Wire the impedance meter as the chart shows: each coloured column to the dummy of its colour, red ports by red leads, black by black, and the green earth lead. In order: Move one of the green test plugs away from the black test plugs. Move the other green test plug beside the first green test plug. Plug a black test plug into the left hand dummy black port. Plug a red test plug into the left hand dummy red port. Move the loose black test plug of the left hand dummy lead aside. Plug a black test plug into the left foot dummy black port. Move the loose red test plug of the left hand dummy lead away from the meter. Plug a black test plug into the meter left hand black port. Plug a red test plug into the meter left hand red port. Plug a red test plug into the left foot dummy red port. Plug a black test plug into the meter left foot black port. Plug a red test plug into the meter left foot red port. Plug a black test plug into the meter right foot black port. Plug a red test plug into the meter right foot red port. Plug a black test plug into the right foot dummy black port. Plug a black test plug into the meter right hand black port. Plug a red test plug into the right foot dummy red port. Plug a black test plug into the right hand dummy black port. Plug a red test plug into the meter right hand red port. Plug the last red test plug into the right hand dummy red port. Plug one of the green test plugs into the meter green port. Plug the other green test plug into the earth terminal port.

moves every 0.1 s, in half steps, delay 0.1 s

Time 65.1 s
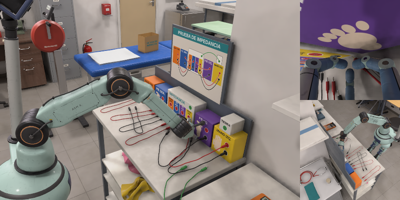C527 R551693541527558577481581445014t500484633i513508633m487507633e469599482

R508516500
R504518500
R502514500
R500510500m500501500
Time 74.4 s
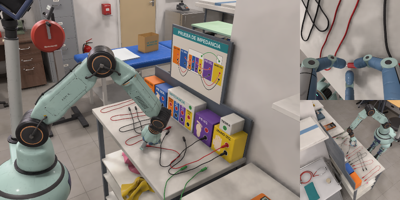C527 R495694514473587542546550427020t500482632i516508632m484508632e453575480

R522478465
R518484469
R509492484
hold
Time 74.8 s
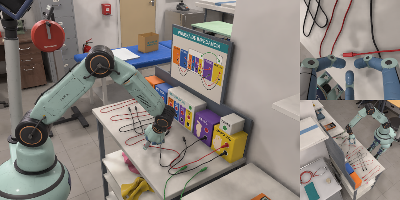C527 R498690508473587542546550427020t500482632i516509632m484509632e453574477

hold
R537490512498514498500t500505500i496498500m504498500
R579482522496530494500
R603484527498540494500i496498500m504498500
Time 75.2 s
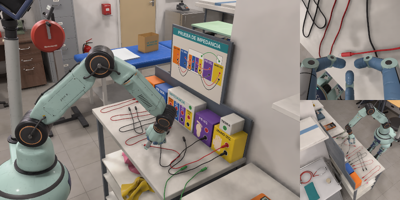C527 R504688509477587543541549423017t500484632i514508632m485508632e454576477

R611490532500544496500t500504500i496498500m504498500
R615500532502546498500t500501500i498498499m502499499
R613510532506546500500t500502500i498499500m503499500
R603518529508542500500t500501499i498498498m503499498
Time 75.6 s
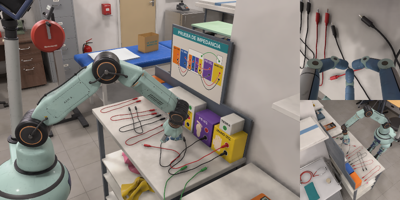C527 R529687516492588547515548414008t500488632i510506632m489506632e462586478

R587524524506536500500t500499500i500500501m500501500
R549516516504522500500t500502499i498498499m502499499
R518506507t500499501i501501501m499501501
Rt500502499i498499498m502499499
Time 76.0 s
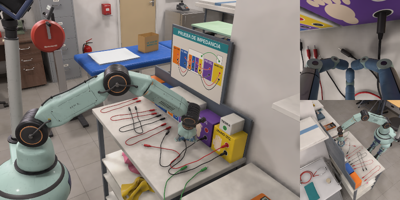C527 R544691521501586551496551414006t500489632i509505632m491506631e467594479

R500500498500502498500t500503498i496498497m504497497
Rt500500501i500500501m500500501
hold
R500502504502502500500t500492502i507505502m493504502
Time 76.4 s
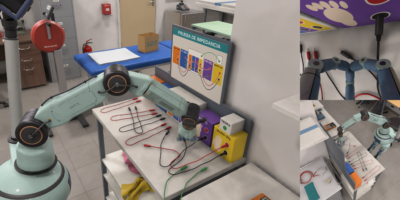C527 R544691521502586551496551414003t500490632i508504631m492504631e467593479

R499510514506512498500
R499522522512520499500t500495500
R499526522512522499500i503501500
R499530514508518498500
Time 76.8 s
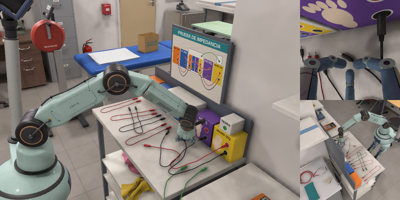C527 R544694524508583555488556418017t500483633i514509632m486508632e467593480

R500528508504510498500
R500524506
R500514504
Rm499502501
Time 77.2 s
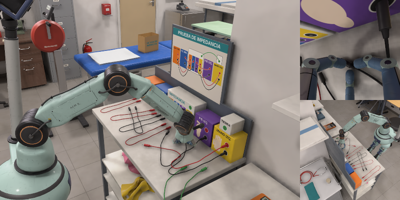C527 R544698526512581557483558420017t500483633i515508632m486507631e467594481

Ri500501501
Ri500502501
Rt500505500i496499501m503500502
Rm503500501
Rt500505500i495498500m504499501
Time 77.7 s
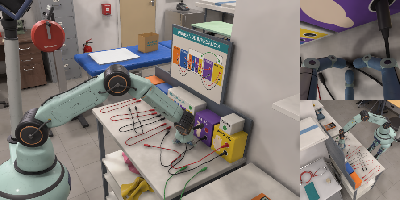C527 R544698526512582557483558420014t500485633i514507633m487506632e467594481

Ri495498500m505499501
Rt500499500i495498499m504499500
Rt500501499i497499498m502500499
Rt500504498i495498496m505499496
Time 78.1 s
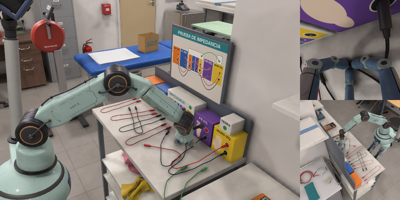C527 R544698526512581557483558420009t500486633i511505634m489504634e467594481

Rt500505497i494498495m506498495
Rt500504498i495498496m506499496
R502500502t500504499i494498496
R502492502m507498496
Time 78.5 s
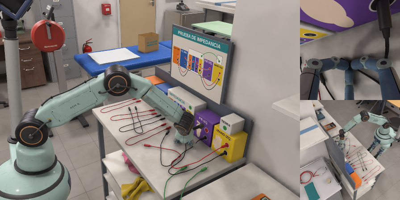C527 R544698526512581557483558420007t500489631i510505632m489504633e467594481

R500474502
R500462500
R500472500i495498497
Rt500501500
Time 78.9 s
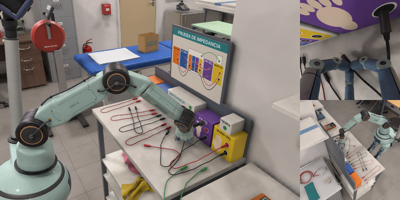C527 R544693526512581557483558420003t500492630i509504632m491504632e466591480

Ri494498497
hold
Rm506498497
R498496504504504500500
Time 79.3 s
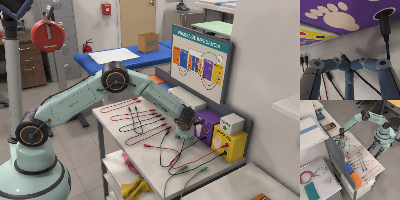C527 R544692526512581557483558420002t500492631i509504632m491504632e466591480

R491492516516516501500
R485488525524530501500t500502499
R483486527526540499500i494498496
R481486529526544499500
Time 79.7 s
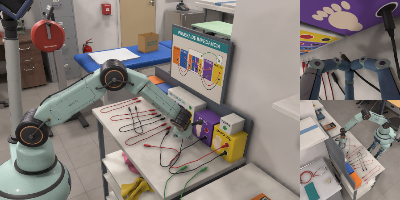C527 R542690530522574564471567432002t500492631i509504632m491504632e462586481

R479490527522546501500
R479492527518548501500
R479494527512548503500
R481498527508546504500
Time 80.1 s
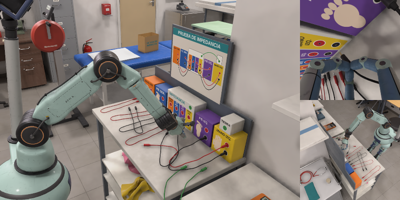C527 R538688536544564563451576457002t500492631i509504632m491504632e456579486

R485504527504540506500
R493508526502532508500
R505512524502520506500
R513512521502510502500
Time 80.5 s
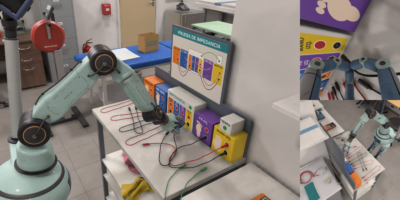C527 R536689541556565551438574474002t500492631i509504632m491504632e452578492

R511506511500506500500
hold
R500498500500500500500
hold
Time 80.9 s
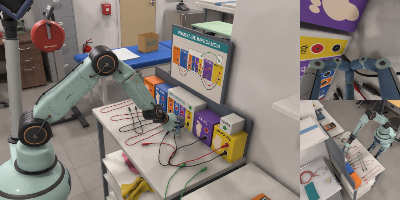C527 R538690543557566549437574476002t500492631i509504632m491504632e453579493

hold
R508498504498502502500
R514496507
R516496507496502502500
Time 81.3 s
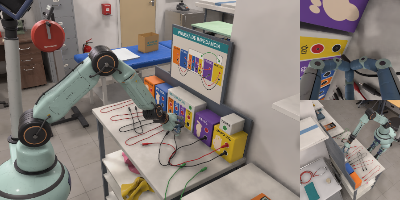C527 R539690544557566548436573476002t500492631i509504632m491504632e453580493

R516498507496502502500
R514502509498502502500
R509506510
R508504508
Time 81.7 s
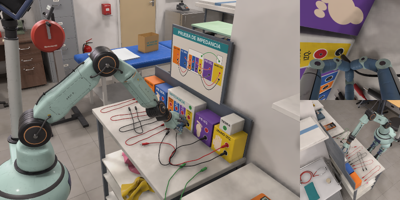C527 R542690546557568546435571475002t500492631i509504632m491504632e454581495

R506498504
hold
R504498500
hold
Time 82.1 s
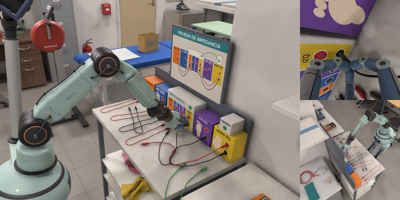C527 R543690546557568546434571475002t500493630i509504632m491504632e454581495

hold
R508498504
R514498509
R515500511
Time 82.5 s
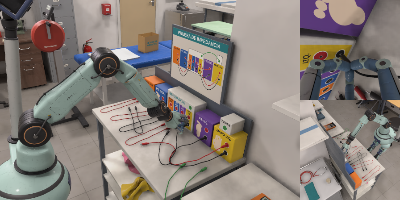C527 R544690546557568546434571475002t500493630i509504632m491504632e454582495

R517500511m506497496
R517500511
R516502509
R510500506t500500501
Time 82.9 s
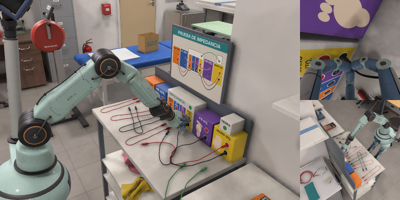C527 R545690548556568546434571475002t500494629i509506632m491506632e455583495

R506502504
R500502502
R496502498
hold
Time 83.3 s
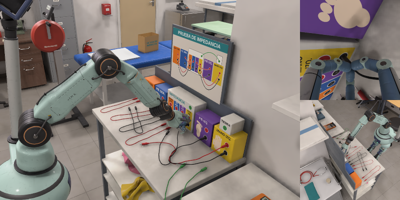C527 R545690548557568546435571475002t500494630i509505632m491505632e455583495

hold
hold
hold
hold
Rt500499500i496499497m503499497
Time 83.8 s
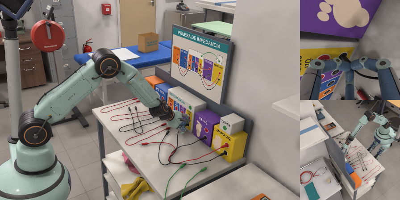C527 R545690547557568546435572475002t500493630i509504632m491504633e455583495

Rt500494502i501501499m499501499
Rt500492502i504503500m495503500
Rt500491503i505504501m495504501
R500500500t500492503i505504501m495504501
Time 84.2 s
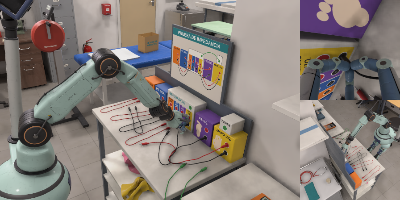C527 R545690547557568546435571475008t500488631i511506632m489506632e455583495

Rt500497501i502502500m498502500
Rt500501500
R498498500t500501500
R486488491t500501500
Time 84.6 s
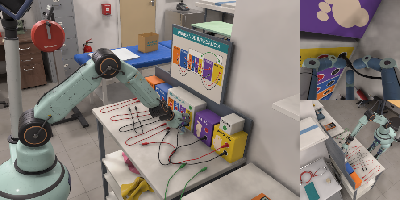C527 R545690547557568546435571475016t500484633i514508632m486508632e455582495

R473478481500498500500
R463474474
R465478474
R479488485
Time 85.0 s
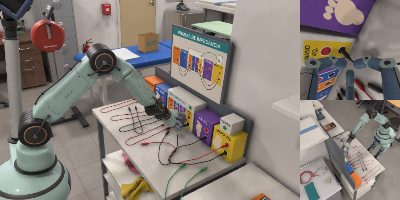C527 R538685542557568547435572475016t500484633i514508632m486508632e450576492

R492496496
hold
hold
R494496498503516510500t500498499i502501500m498501500
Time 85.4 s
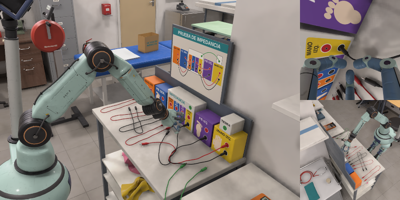C527 R537684542556568547435572475016t500484633i514508632m486508632e449575492

R486494493507532520500
R480494491513540527500t500498500
R479496489519544527500
R482496491513536519500
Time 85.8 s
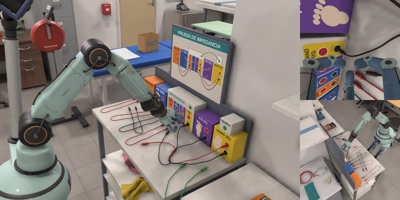C527 R534683540555574538420560501020t500482633i515509632m484509632e446572492

R486498495503526512500
R490500496499520512500
R492500498499518510500
R494498496499520510500
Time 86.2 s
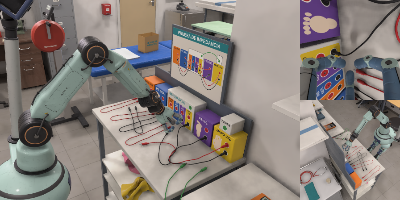C527 R531683538555578530416552516020t500482633i516509632m484509632e443570493

R492498496499520510500
R488498495503530514500
R482498493507542516500
R479498489509550518500
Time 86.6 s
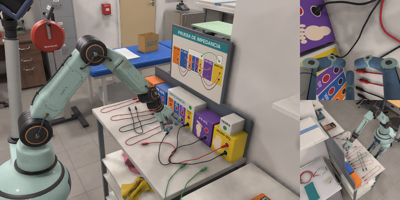C527 R529683537552583520418543537020t500482633i516509632m484509632e441569494

R477498487509556518500
R477500489509560518500
R477500489507562518500
R479502489507562518500
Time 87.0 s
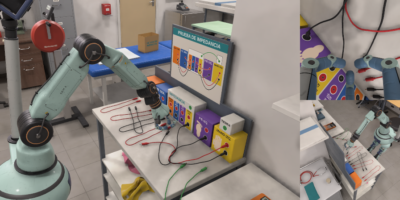C527 R523683533545589504437529572020t500482633i516509632m484509632e440569496

R479502489507560516500
R479502487507560516500
R479504487505560516500
R479506489505562516500
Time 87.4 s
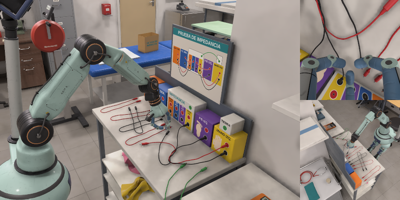C527 R518683530532594491473519594020t500482633i516509632m484509632e441570498

R479506489503562516500
R479506489501562516500
R479506489501560516500
R481506489501560516500
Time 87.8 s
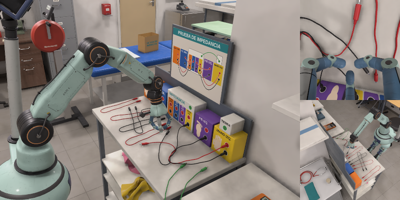C527 R513685528514597482516516597020t500482633i516509632m484509632e444574500

R481508487499562518500
R481510487497562520500
R481512487495560520500
R481512487493558520500
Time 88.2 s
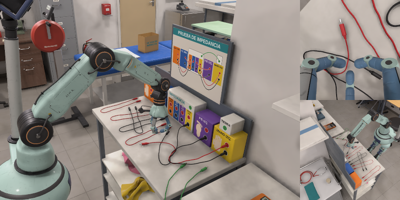C527 R508687525491597478556523580020t500482633i516509632m484509632e450580501

R481510487491558522500
R481512487491558524500
R483514487491554524500
R483512489489550523500
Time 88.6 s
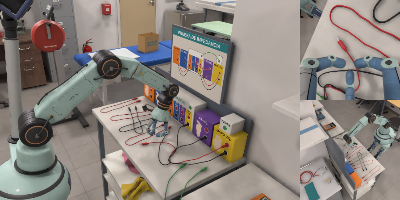C527 R503689522466592481579539548020t500482633i516509632m484509632e457588500

R485512489489544521500
R488510493491530516500
R494504496496514508500
hold
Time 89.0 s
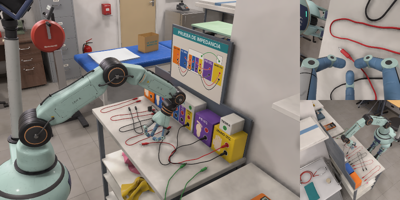C527 R500691521452586484582551526020t500482633i516509632m484509632e461594499

hold
hold
R490510496500502500500
R482522491
R480526491500502502500
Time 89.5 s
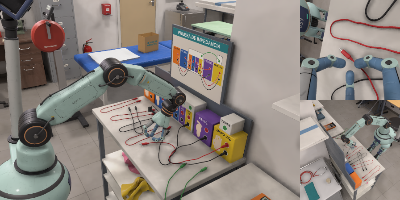C527 R499692520451586485582551525020t500482633i516509632m484509632e461593498

R484526493
R490526496
R494522498
R496514500
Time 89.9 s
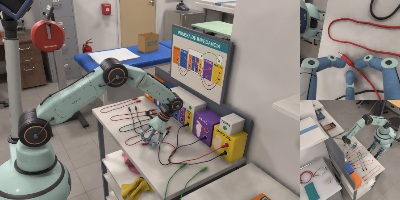C527 R496698519450586485582552524020t500482633i516509632m484509632e462594499

hold
hold
Rt500505500i497498501m504498501
hold
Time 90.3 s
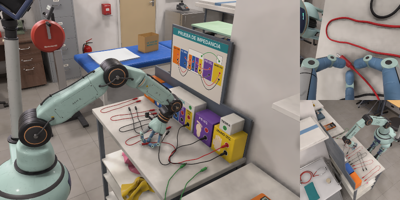C527 R496699519451586486582551524019t500482633i515508632m484508632e461594499

Rt500505500i496498501
Rt500499500i496498500m505498500
Rt500499500i495498500m505498500
Ri495498500m505498500
